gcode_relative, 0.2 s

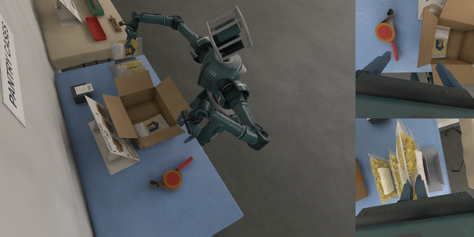R 507 -539 263, 38 4 -92, 11 -99 0, 9. L 403 338 360, 26 -17 -95, 1 -98 17, 110. Base. Camera 706 829 1240, -28 -52 -81, -94 33 11

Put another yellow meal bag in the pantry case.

T1 G91 G1 X-4.3 Y2.2 Z47.9 A0.2 B-0.1 C0.2 S7.9
